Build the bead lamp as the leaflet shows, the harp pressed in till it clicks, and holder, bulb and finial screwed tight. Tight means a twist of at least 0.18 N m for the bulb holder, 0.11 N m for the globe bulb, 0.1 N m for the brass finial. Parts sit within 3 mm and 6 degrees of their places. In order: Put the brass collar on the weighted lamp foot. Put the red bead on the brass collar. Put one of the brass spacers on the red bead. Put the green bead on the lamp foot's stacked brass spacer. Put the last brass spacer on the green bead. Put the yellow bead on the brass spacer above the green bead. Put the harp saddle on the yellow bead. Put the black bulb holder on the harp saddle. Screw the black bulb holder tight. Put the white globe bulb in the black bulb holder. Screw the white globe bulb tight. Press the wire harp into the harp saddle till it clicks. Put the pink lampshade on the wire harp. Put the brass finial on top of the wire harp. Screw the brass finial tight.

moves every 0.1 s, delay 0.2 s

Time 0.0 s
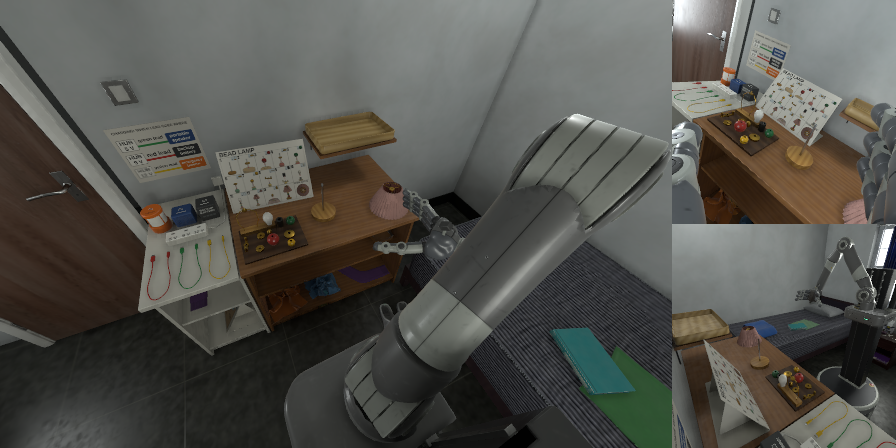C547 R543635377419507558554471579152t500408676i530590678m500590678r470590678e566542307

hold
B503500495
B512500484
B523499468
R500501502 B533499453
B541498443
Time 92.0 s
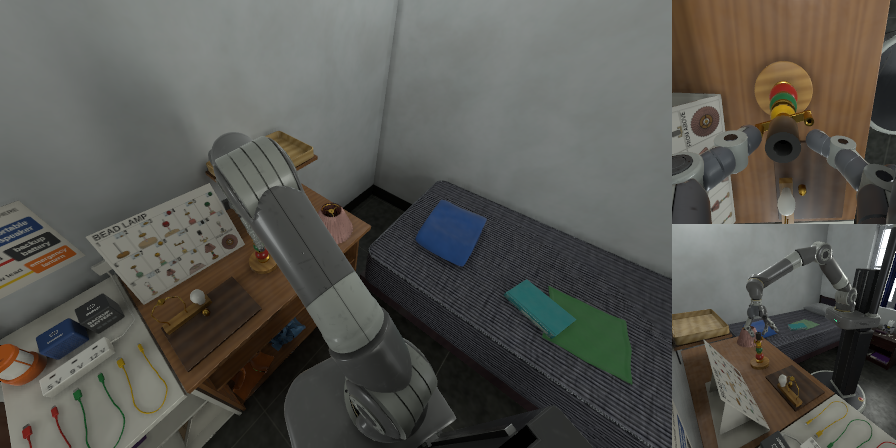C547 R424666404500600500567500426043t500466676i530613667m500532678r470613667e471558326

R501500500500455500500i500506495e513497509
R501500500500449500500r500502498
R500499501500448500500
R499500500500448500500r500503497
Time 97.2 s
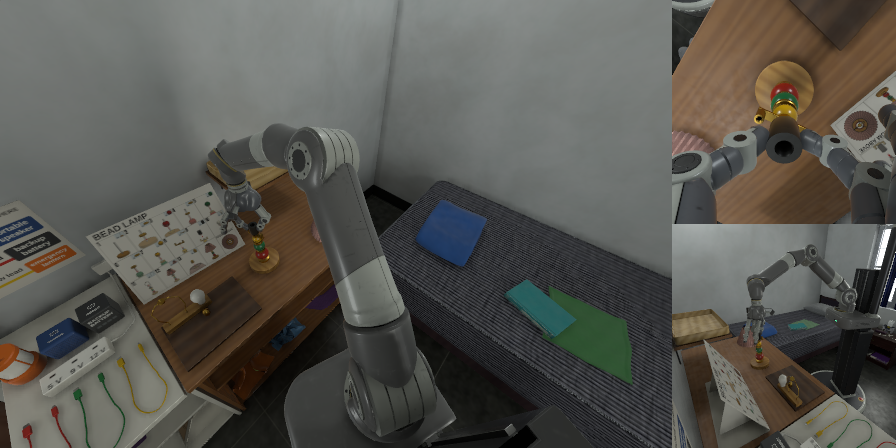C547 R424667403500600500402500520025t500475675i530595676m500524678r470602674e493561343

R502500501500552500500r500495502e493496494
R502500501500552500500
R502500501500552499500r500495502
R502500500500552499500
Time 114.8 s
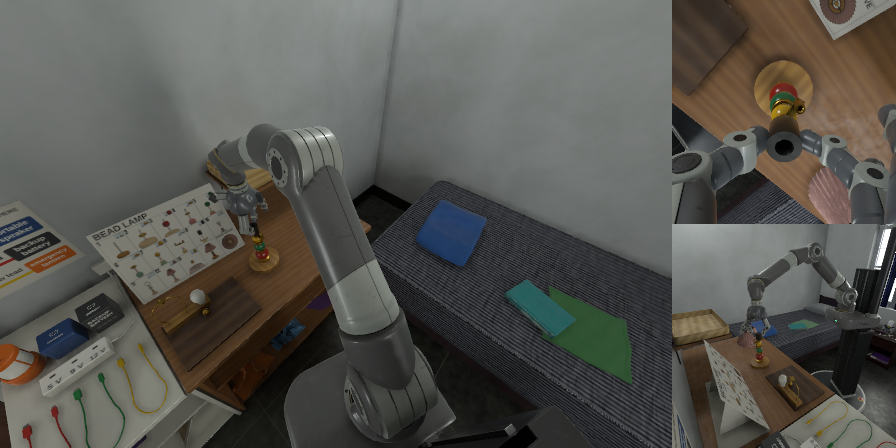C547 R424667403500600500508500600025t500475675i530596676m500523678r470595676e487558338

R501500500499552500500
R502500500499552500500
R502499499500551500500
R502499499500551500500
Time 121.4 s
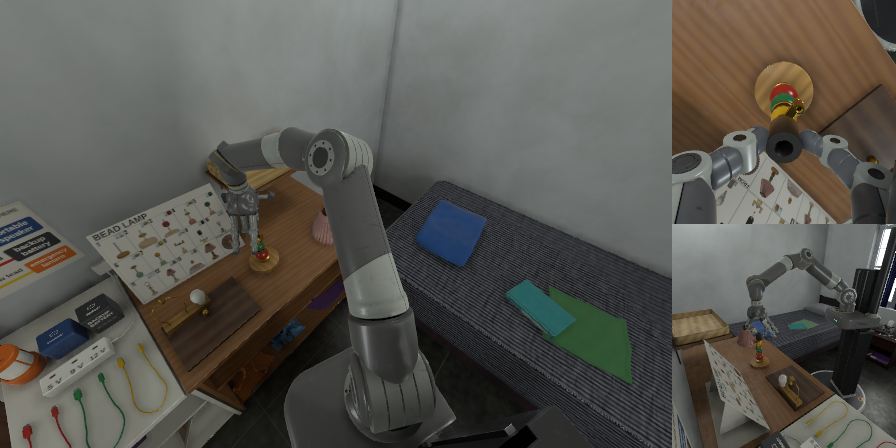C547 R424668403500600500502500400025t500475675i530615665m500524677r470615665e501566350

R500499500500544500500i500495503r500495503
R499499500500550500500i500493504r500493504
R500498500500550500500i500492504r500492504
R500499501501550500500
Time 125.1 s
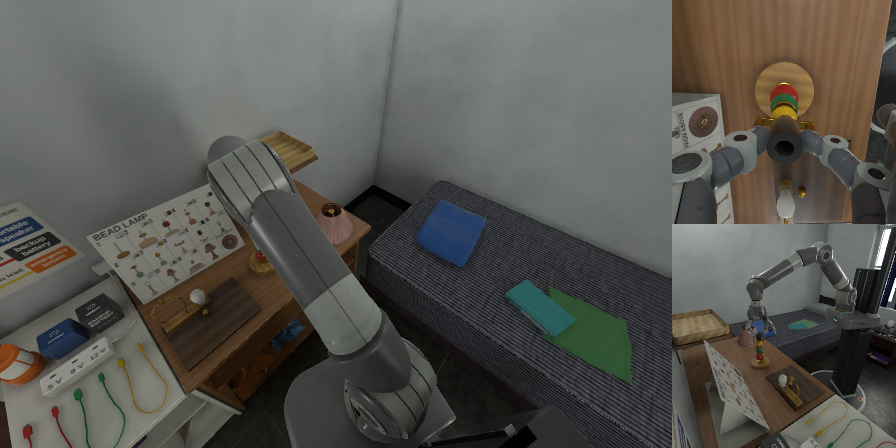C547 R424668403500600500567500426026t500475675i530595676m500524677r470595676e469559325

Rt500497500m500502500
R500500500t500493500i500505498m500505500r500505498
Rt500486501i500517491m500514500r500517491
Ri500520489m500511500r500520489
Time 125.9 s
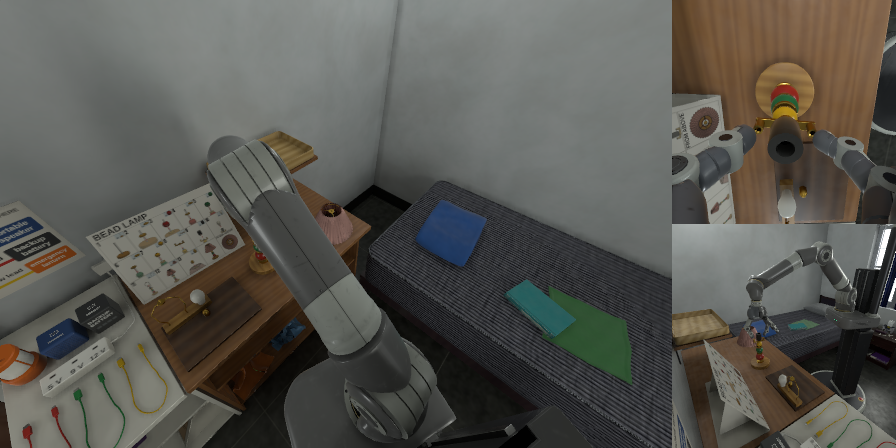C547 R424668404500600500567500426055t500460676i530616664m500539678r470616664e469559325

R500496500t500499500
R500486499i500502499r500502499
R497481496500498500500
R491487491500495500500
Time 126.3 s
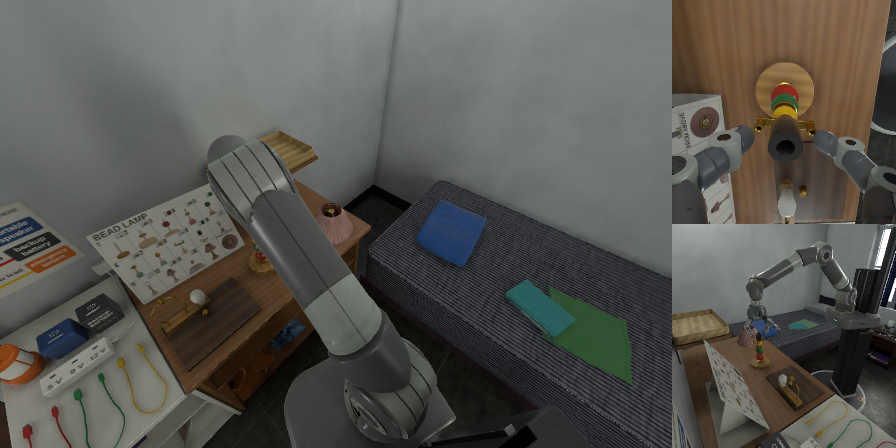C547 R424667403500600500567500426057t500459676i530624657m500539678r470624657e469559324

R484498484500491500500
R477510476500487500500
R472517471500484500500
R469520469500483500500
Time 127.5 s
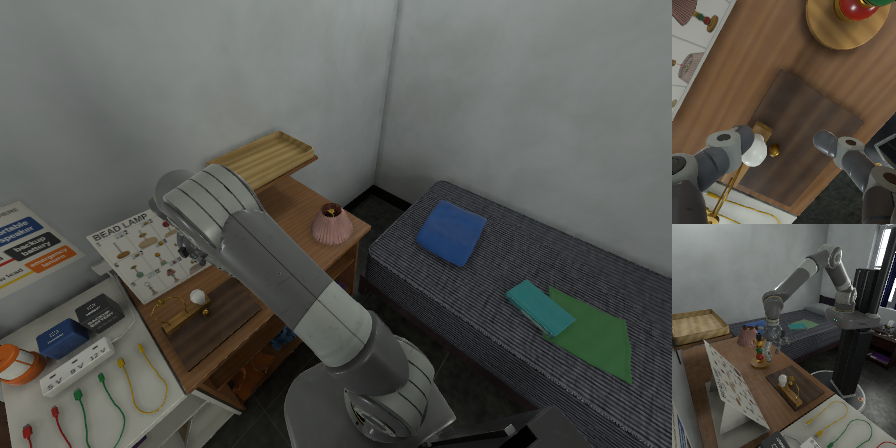C547 R392681370500600500598500480057t500459676i530625657m500539678r470625657e457562314

R473518472500485500500
R480513479500489501500
R487508486500493501500
R494504494
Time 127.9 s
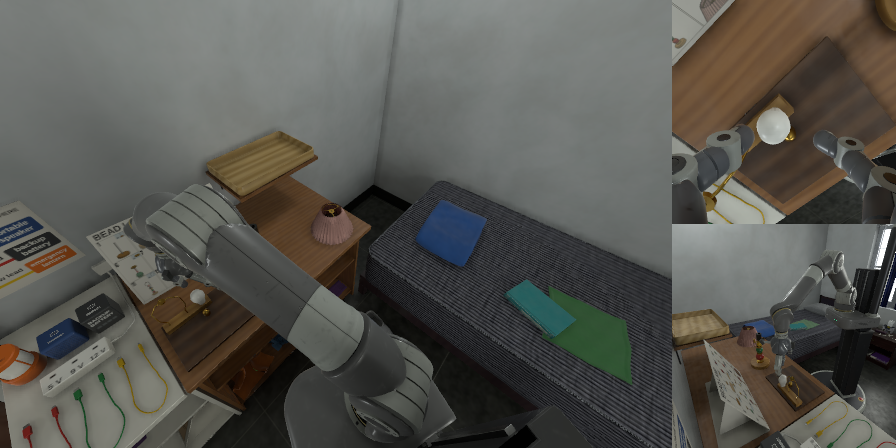C547 R379690357501600500600499504057t500459676i530625657m500539678r470625657e450568311

hold
hold
hold
hold
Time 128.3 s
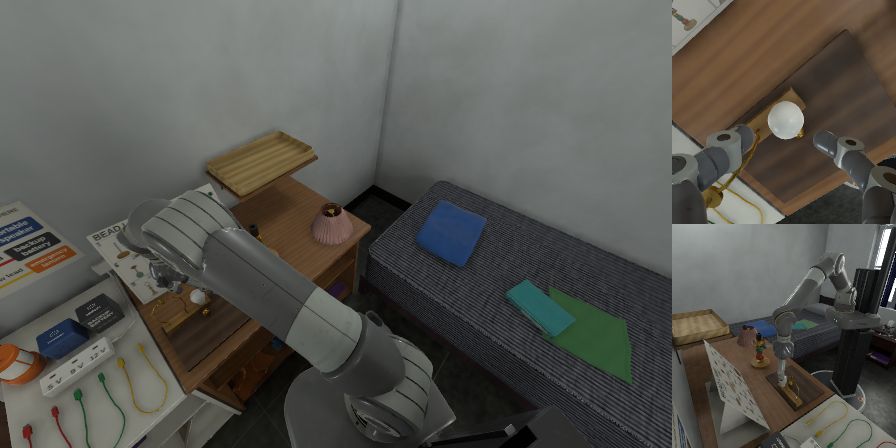C547 R377691355500600500600500508057t500459676i530625657m500539678r470625657e448570310

R501510500e499505505
R501520500e497510507
R501524501
R501521500
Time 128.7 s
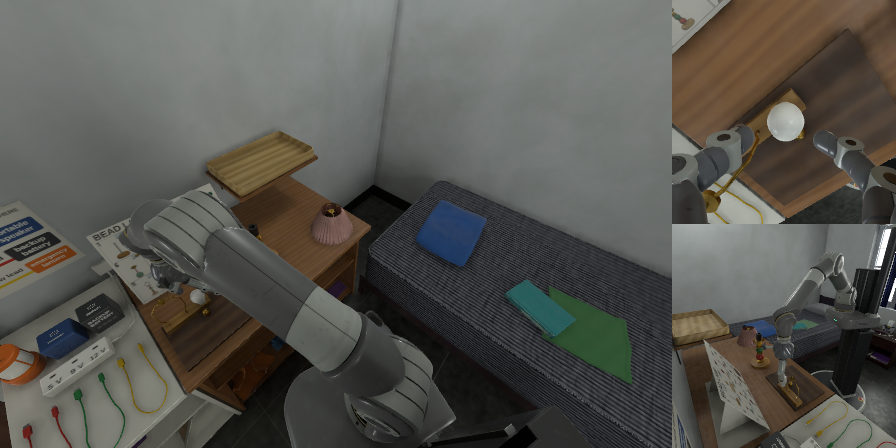C547 R377694355500600500600500508057t500459676i530625657m500539678r470625657e448571311

R501516499
R501511500
R500506500
hold
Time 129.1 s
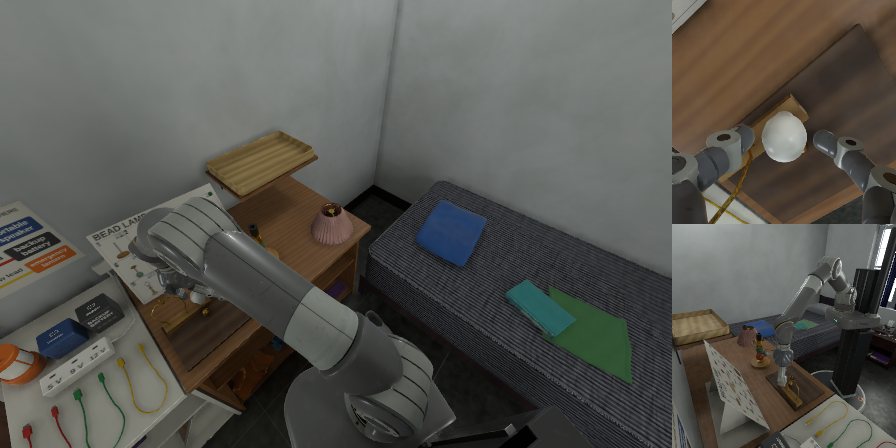C547 R377702355500600500600500508057t500459676i530625657m500539678r470625657e446576312

hold
hold
Rt500509500m500492500
Rt500512500m500488500
Rt500512500m500488500
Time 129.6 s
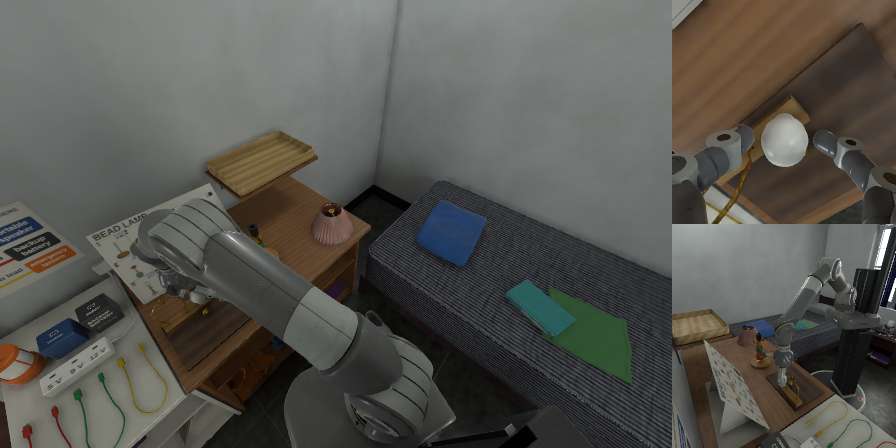C547 R377703354500600500600500508057t500459676i530625657m500539678r470625657e446576313

Rt500508500
Rt500502499i500499501m500495499r500499501
Rt500506497i500496504m500488496r500496504
Rt500510496i500492507m500482494r500492507
Ri500491507r500491507
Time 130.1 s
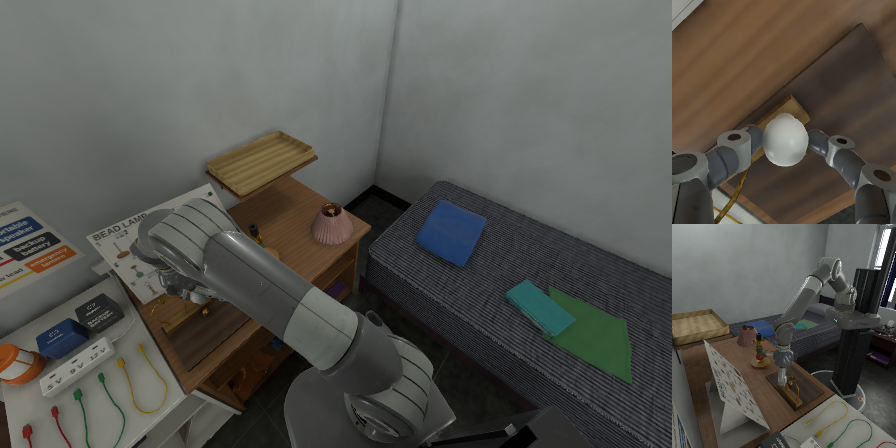C547 R377703355500600500600500508039t500468677i530624657m500531679r470624657e446576313

R500494500t500512497i500492506m500482495r500492506
R500485500i500492506r500492506
R501475500500499500500i500492505r500492505
R501469500i500492505r500492505
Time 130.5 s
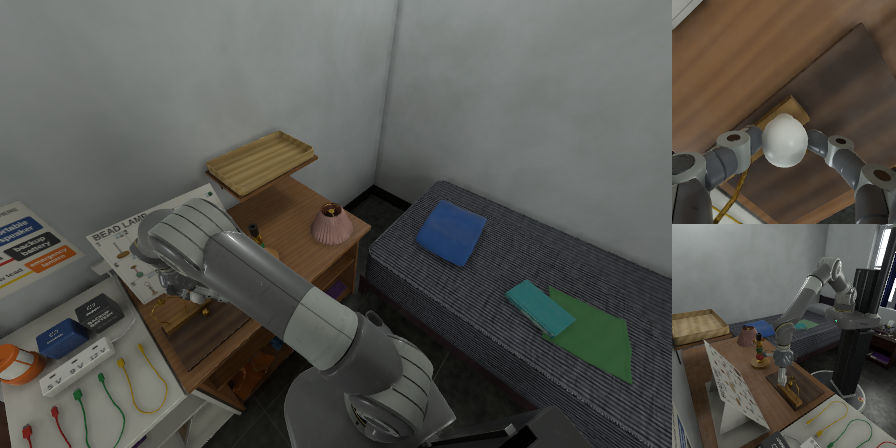C547 R377702354500600500600500508037t500469675i530615665m500529678r470615665e446576312

R503461503500498500500
R506453506500495499500i500493504r500493504
R512450511499491499500
R517452516499487500500
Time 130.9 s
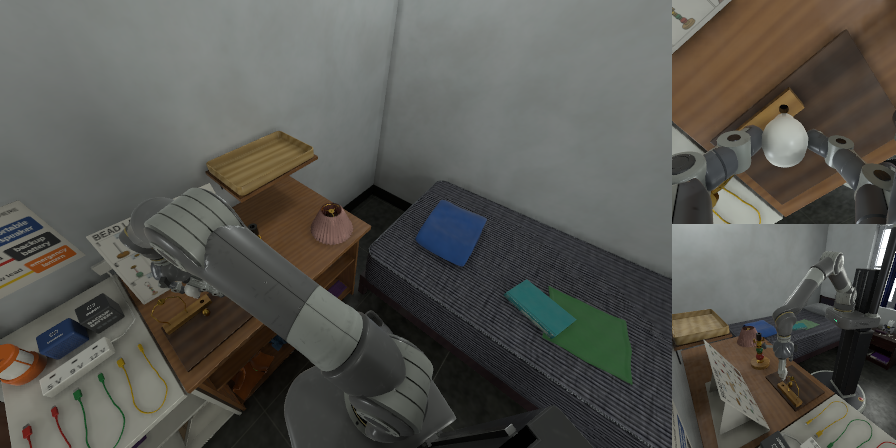C547 R378689355499600500599501510037t500469675i530606671m500530678r470606671e450568310

R521459520500483500500i500496502r500496502
R523467521500482499500
R524475521499482499500
R524480522499481499500
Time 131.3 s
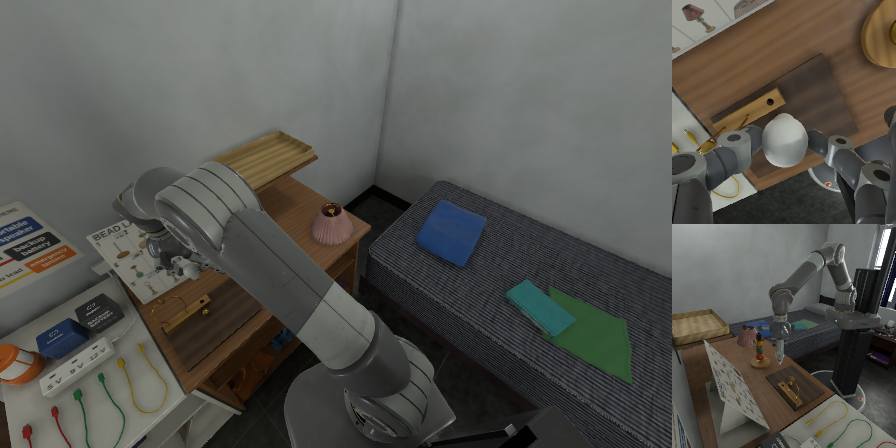C547 R384669361499600501596501529037t500469675i530600674m500530678r470600674e459558311

R524483522500481500500i500498501r500498501
R523484522500481500500
R523484521500482499500
R524485522500482499500
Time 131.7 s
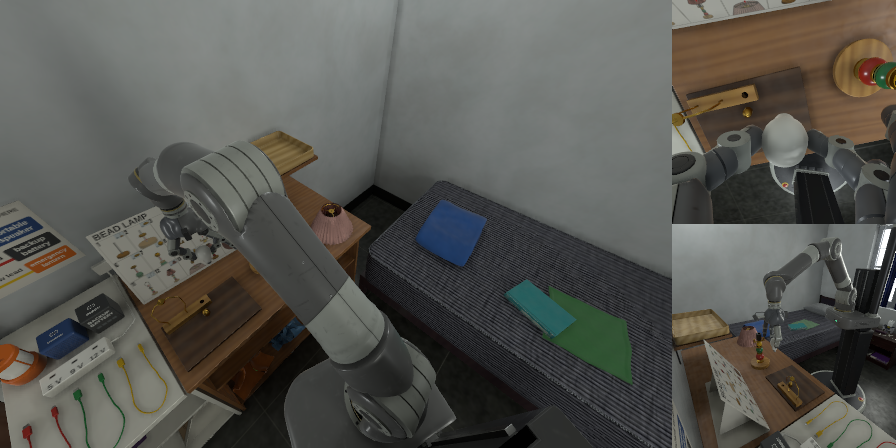C547 R395659371500600500584500555037t500469675i530598675m500530678r470598675e468553315

R524485522500481500500
R524485521499482500500
R524485522499482499500
R523485522500481499500
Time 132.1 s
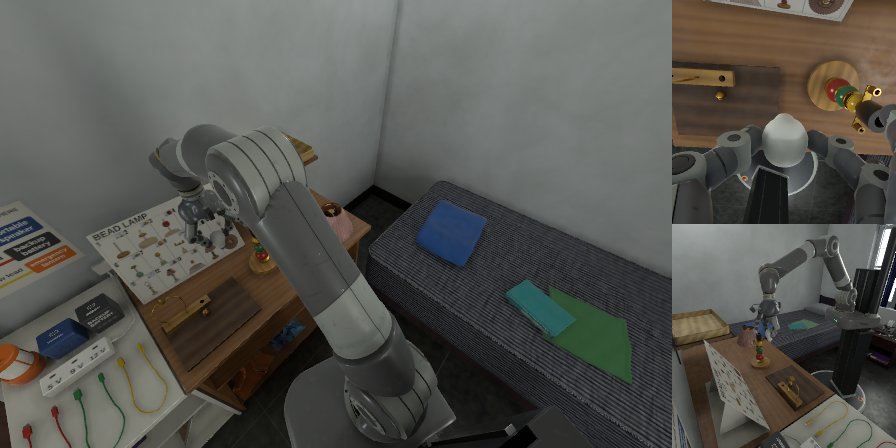C547 R405652381500600500564500577037t500469675i530597676m500530678r470597676e475550318

R523485521500481500500
R524485521500482500500e517497510
R524485522500482500500
R524485522500482500500
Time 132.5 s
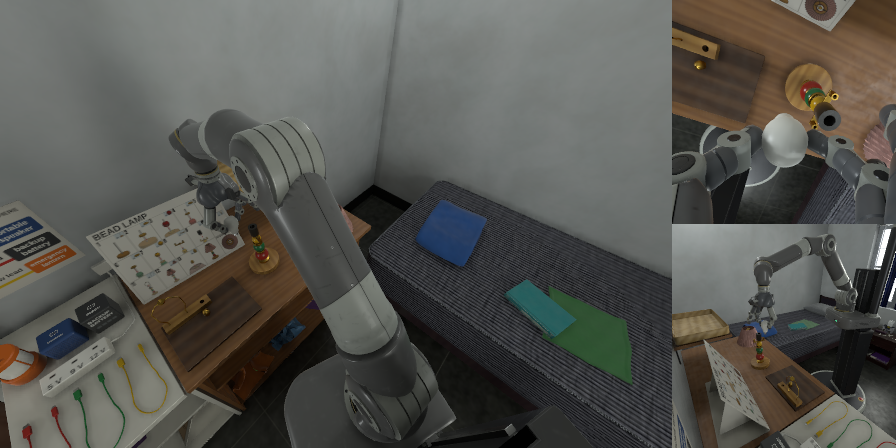C547 R416646390500600500540500592037t500469675i530597676m500530678r470597676e481548322

R522489520500483500500
R519497517500485499500
R513508513500489499500
R507517508500494500500
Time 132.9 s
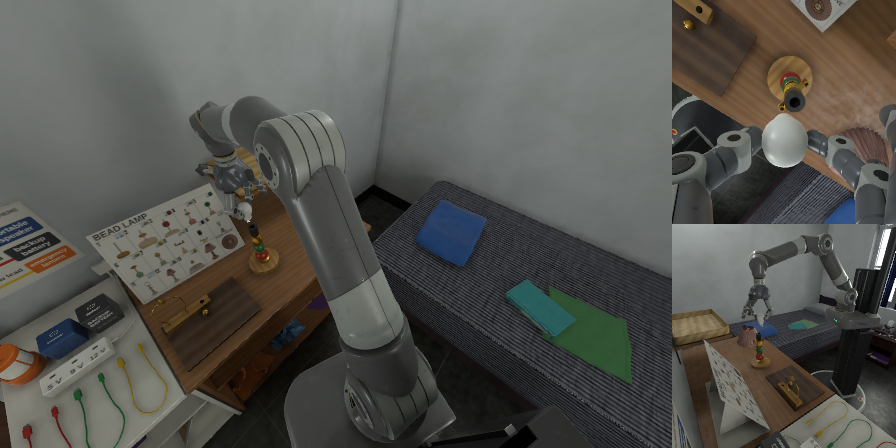C547 R426640399500600500513500599037t500469675i530597676m500530678r470597676e488547326

R504516503500497500500
R502508500
hold
hold
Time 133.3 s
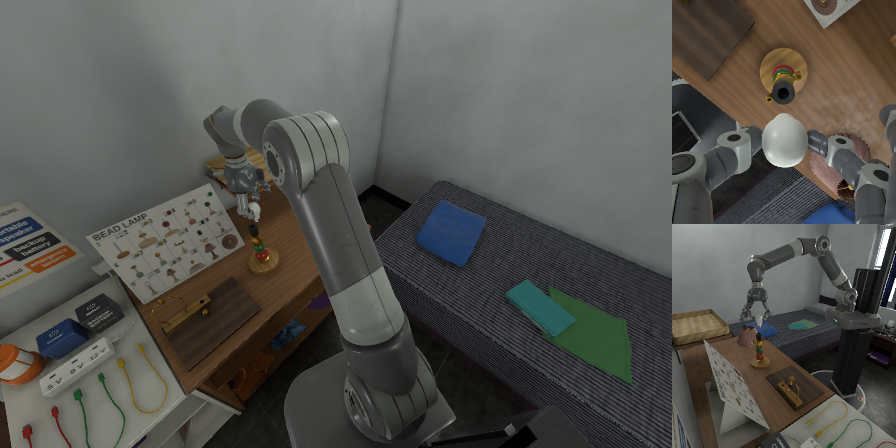C547 R430645403500600500501500600037t500469675i530597676m500530678r470597676e489549329

hold
R492502500t500515496m500475491
R484504499t500516495m500473490
R483508499t500517495
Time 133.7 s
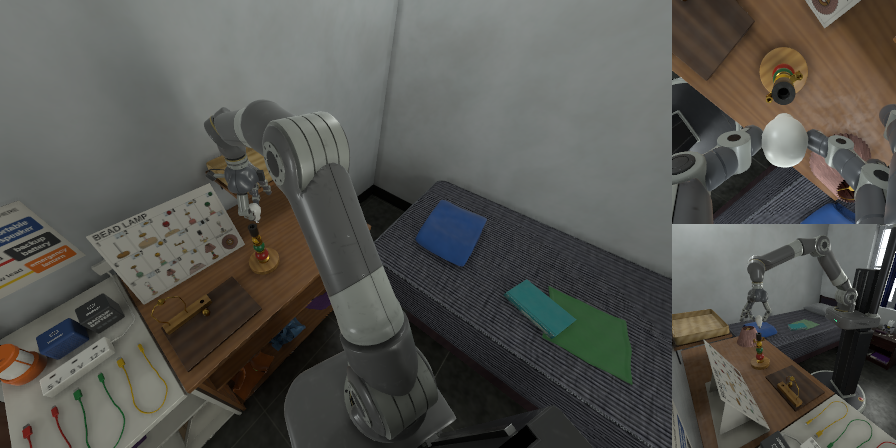C547 R430645403500600500501500600037t500469675i530597676m500530678r470597676e489549329

R489510499i500499500
R496509500
R499507500500500501500
R500506500i500499500
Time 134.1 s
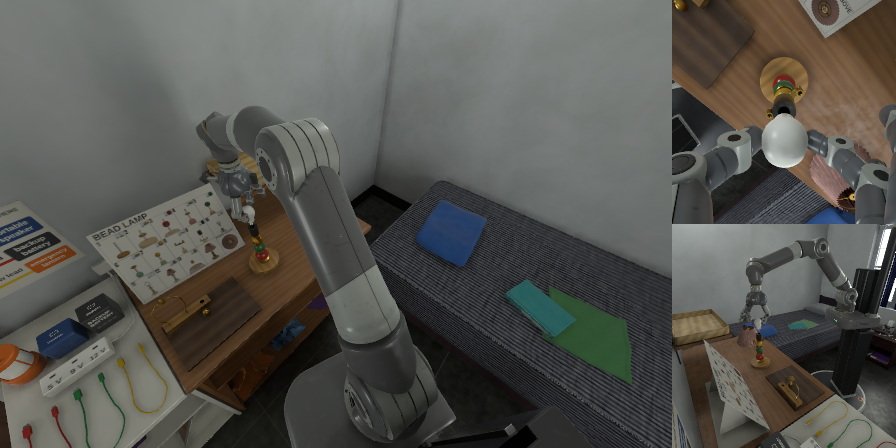C547 R424648403501600500501500600036t500469675i530596676m500529678r470597676e485552330

R500506500
R500507500
R500507500
R501503500
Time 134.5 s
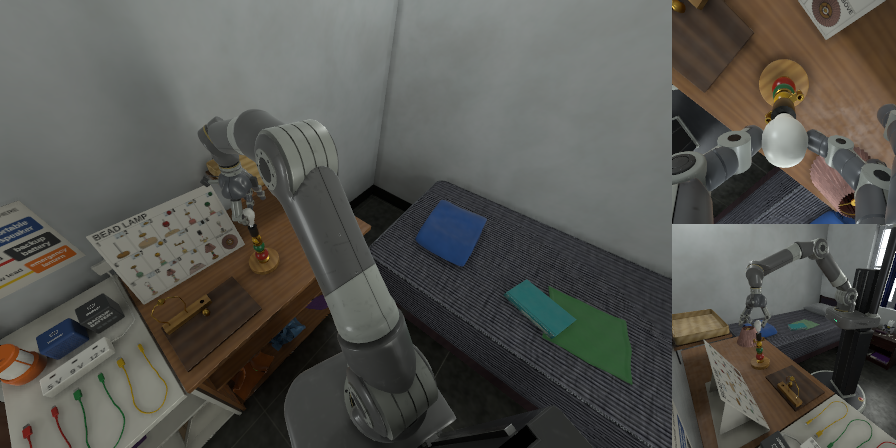C547 R423651403500600500501500600036t500469675i530595676m500529678r470597676e485553331

R501499500
hold
hold
hold
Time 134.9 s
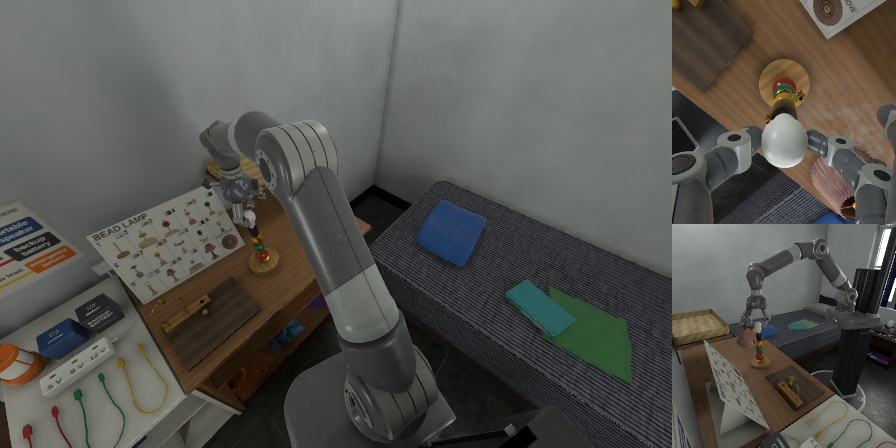C547 R424653403500600500502500600036t500469675i530595676m500529677r470597676e485553331

R500499500500522500500
R500499500500544500500
R500499500500551500500
R500499500500552500500
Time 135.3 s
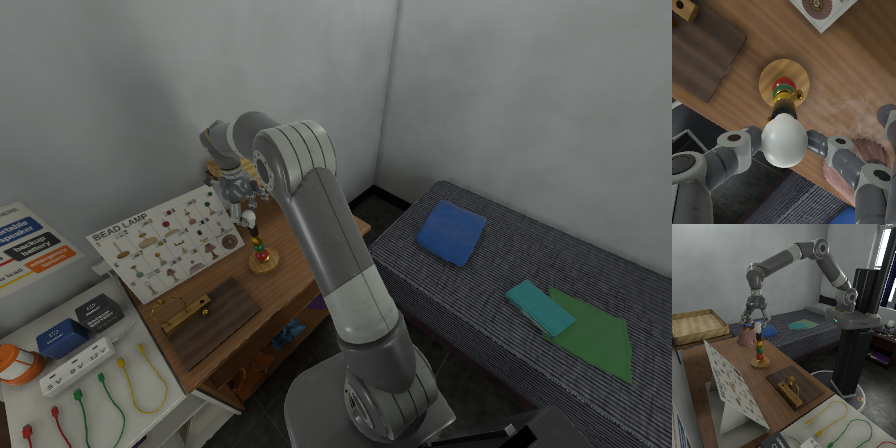C547 R424653403500600500524500597036t500469675i530595676m500529677r470597676e484553331

R500499500500552500500
R500499500500552500500
R500499500500552500500
R500499500500552500500
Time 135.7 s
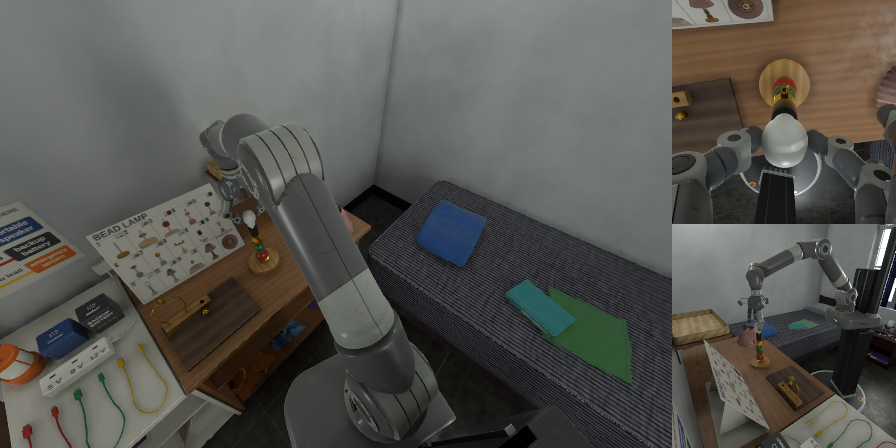C547 R424653403500600500586500550036t500469675i530595676m500529677r470597676e480553327

R500499500500551500500e492501494
R500499500500551500500
R500499500500552500500
R500499500500548500500
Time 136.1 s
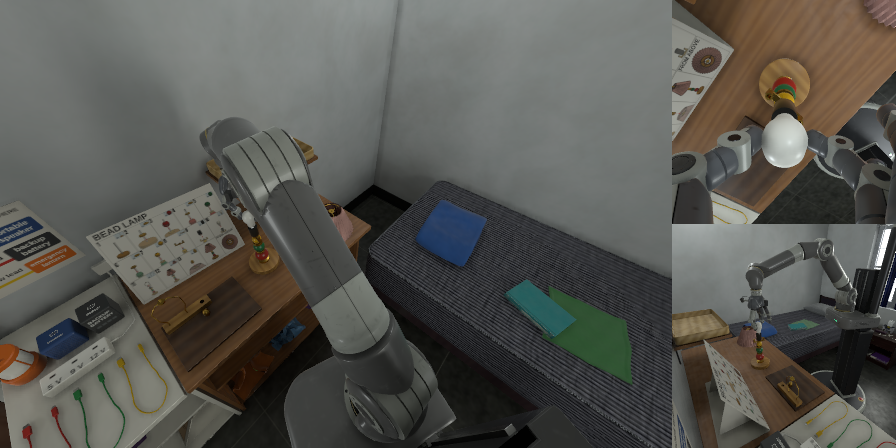C547 R424653403500600500596500474036t500469675i530595676m500529677r470597676e475553324

R500499500500529500500
R500499500500510500500
hold
hold
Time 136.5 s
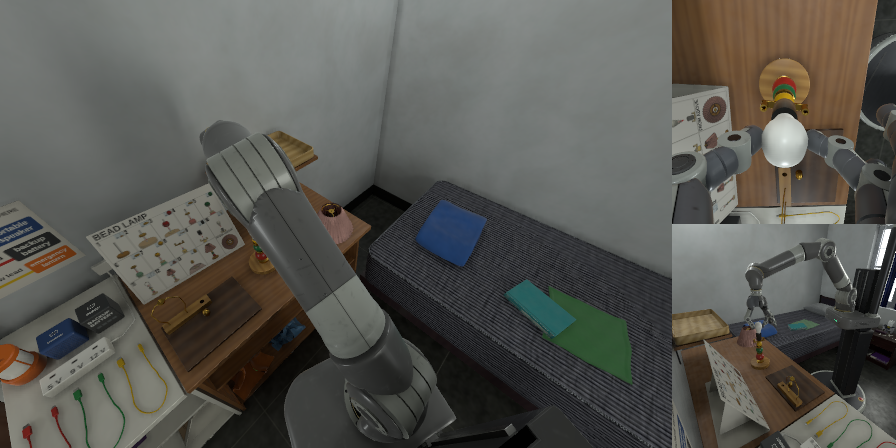C547 R424653403500600500567500426036t500469675i530595676m500529677r470597676e471554321

Rt500513497m500480494
Rt500504499m500493498
Rt500499500m500501500
Rt500498500m500502500
Rt500497500m500502500
Rt500496500m500503500
Rt500493500i500514493m500507500r500514492
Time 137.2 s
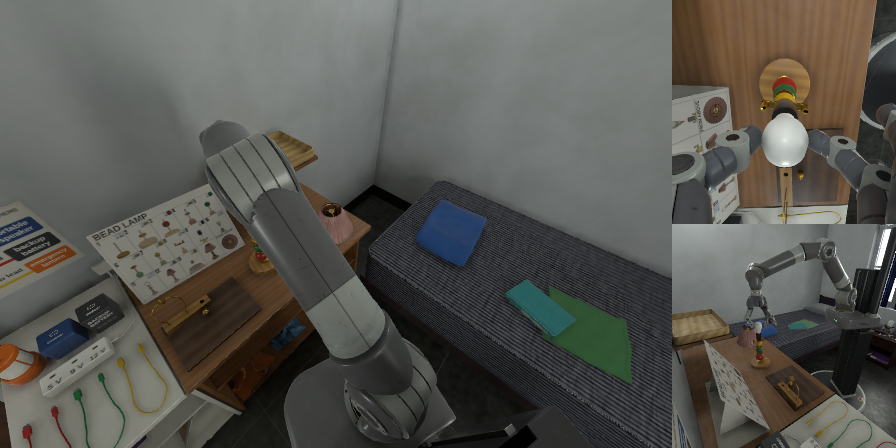C547 R424653403500600500567500426041t500467676i530595676m500532678r470597676e471554321

Ri500520489m500505500r500517490
Ri500520488r500516490
Ri500516489r500514490
R500500500500497500500i500511491r500512491
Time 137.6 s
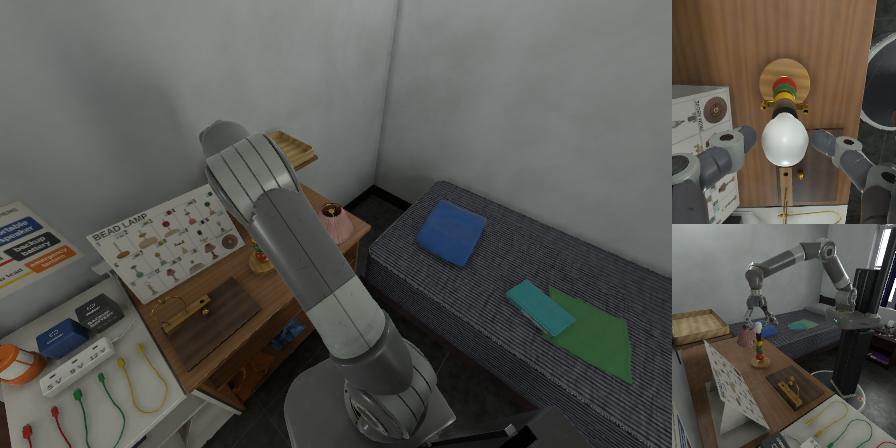C547 R424653403500600500567500426053t500461676i530610668m500537678r470610668e471554321

R500500500500478500500i500507494r500508493
R501500500500458500500r500504496
R501500500500450500500i500502498r500504496
R500500500500449500500r500503497
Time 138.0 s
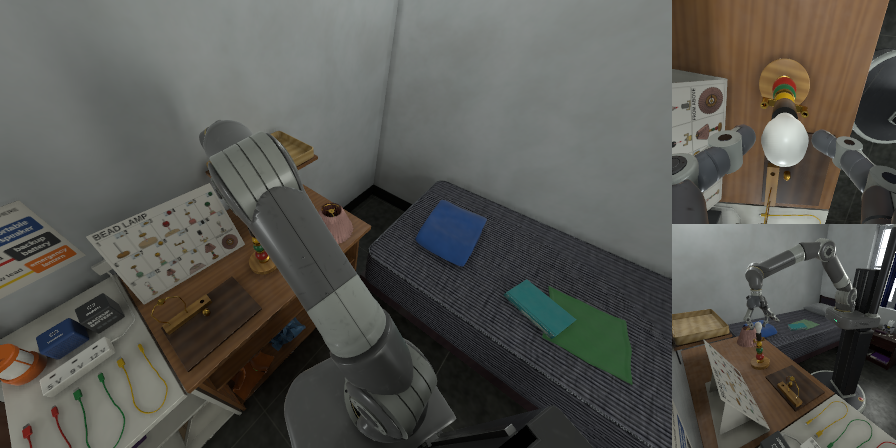C547 R424653403500600500583500444054t500460676i530623658m500538678r470621660e472554322

R499499500500449500500
R500499500500449500500
R501500500500449500500r500503497
R500500500500449500500
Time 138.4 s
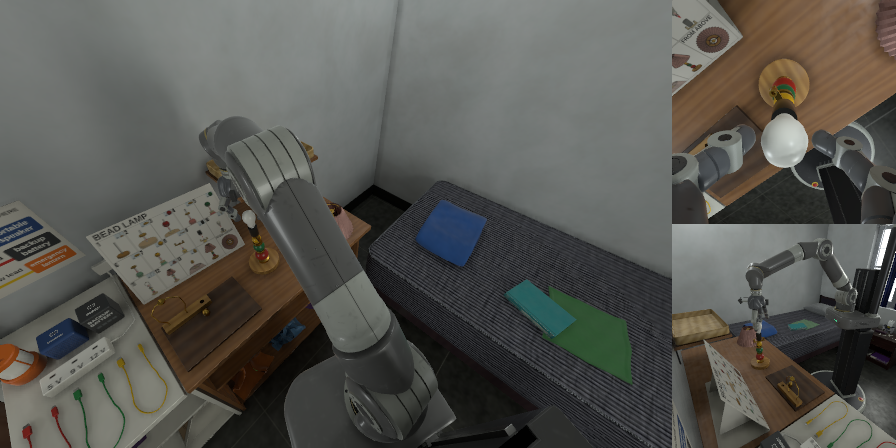C547 R424653403500600500598500519054t500460676i530624657m500538678r470620661e476553325

R500500500500449500500r500503497
R500500500500448500500r500503497e513500510
R500500500499448500500r500506494
R501500500499449500500
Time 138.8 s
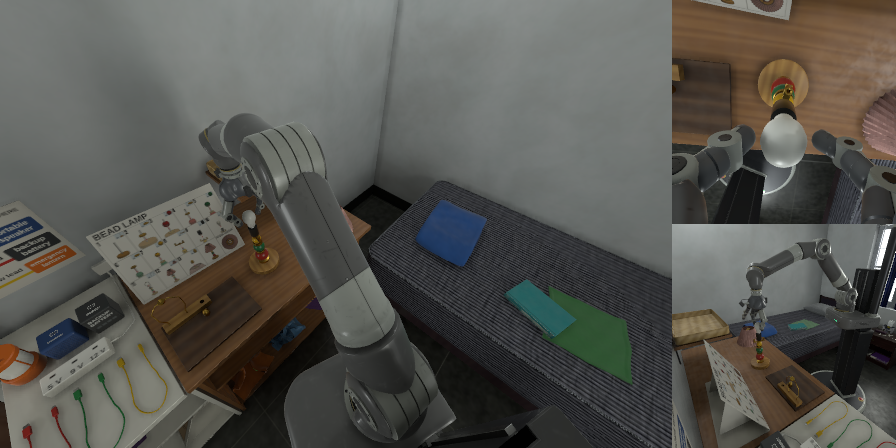C547 R424653403500600501556499583054t500460676i530624657m500538678r470618663e481553328

R500500499500449501500
R500499499500449501500
R501499500500449500500
R500500501500449499500
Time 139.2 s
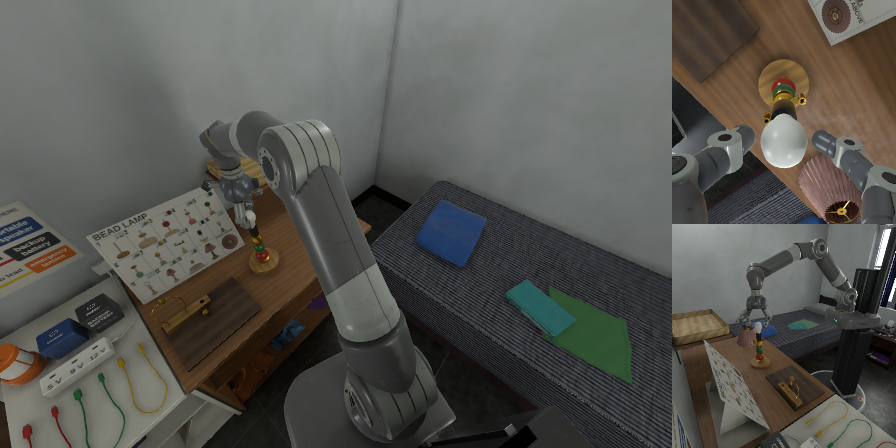C547 R424653403499600500479500598054t500460676i530624657m500538678r470619662e486553332

R500500500500449500500
R500500500500449500500
R501500500500449500500
R500500500500449500500
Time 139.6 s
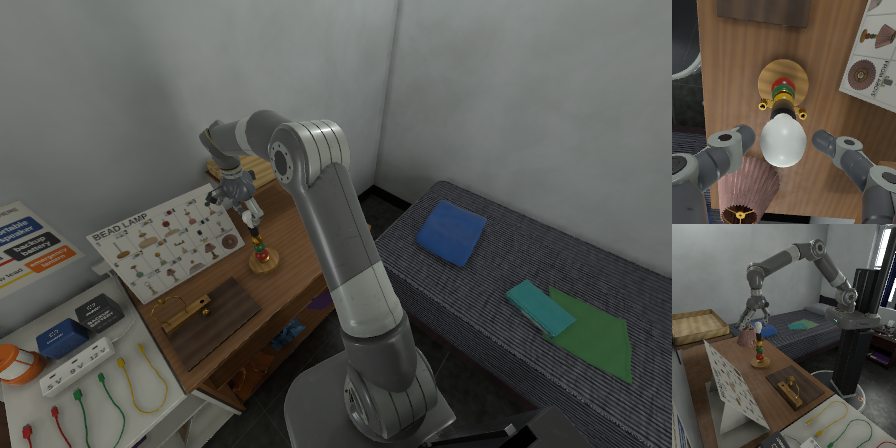C547 R424653403500600500416500554054t500460676i530624657m500538678r470619662e490554335

R500500500500449500500
R500500500500449500500
R500500500500449500500
R500500500500449500500e509505509
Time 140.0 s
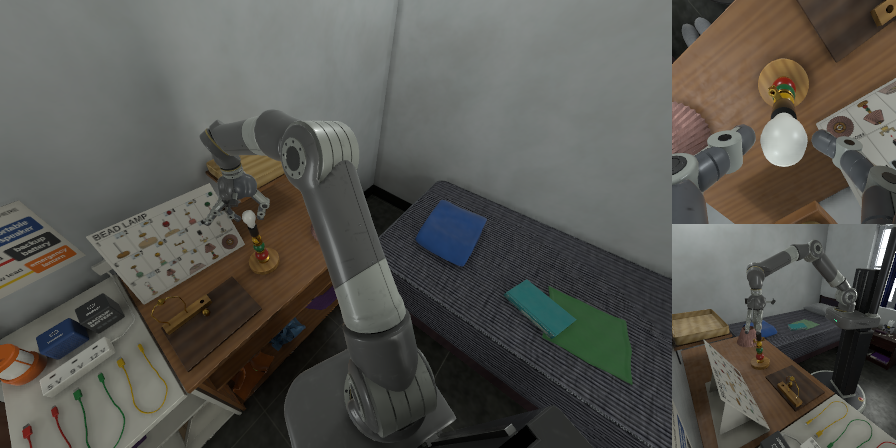C547 R424653403500600500402500478054t500460676i530624657m500538678r470619662e493555338

R500500500500449500500
R500500500500449500500
R500500500501450500500
R500500500501453500500
